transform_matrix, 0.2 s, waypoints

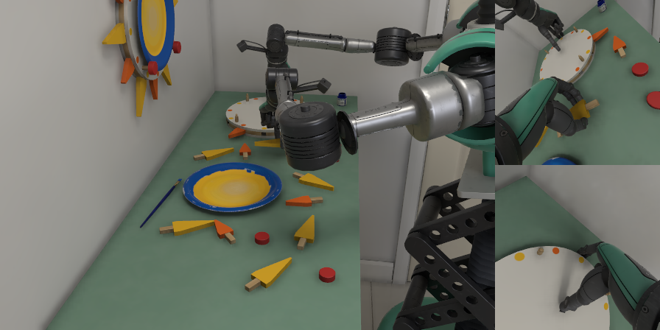R 675 -269 35, -6 18 -98, 30 -94 -19, 96, tips 16 -12 123, 24 107 124, 6 106 125, -10 40 66, -21 39 60. L 517 19 46, 0 1 -100, -52 85 1, 32, tips 15 -23 124, 24 -70 125, 7 -69 125, -10 -42 56, -22 -41 51. Base. Camera 18 1131 603, 42 -78 -46, -89 -46 -3
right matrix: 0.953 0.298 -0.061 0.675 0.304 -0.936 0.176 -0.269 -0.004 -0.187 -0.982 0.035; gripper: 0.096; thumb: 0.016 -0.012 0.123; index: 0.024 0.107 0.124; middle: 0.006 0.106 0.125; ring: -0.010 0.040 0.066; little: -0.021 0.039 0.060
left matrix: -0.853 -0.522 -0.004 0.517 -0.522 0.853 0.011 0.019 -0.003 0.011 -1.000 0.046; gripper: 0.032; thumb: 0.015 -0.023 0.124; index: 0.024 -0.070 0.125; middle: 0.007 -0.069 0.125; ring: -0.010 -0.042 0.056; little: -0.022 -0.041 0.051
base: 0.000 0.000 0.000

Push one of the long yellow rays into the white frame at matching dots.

right matrix: 0.955 0.290 -0.061 0.675 0.296 -0.937 0.185 -0.269 -0.003 -0.195 -0.981 0.035; ring: -0.010 0.040 0.065; little: -0.021 0.039 0.059
left matrix: -0.744 -0.668 -0.007 0.525 -0.668 0.744 0.011 0.017 -0.002 0.012 -1.000 0.045; gripper: 0.018; thumb: 0.016 -0.035 0.122; index: 0.023 -0.064 0.124; middle: 0.006 -0.063 0.123; little: -0.021 -0.041 0.052
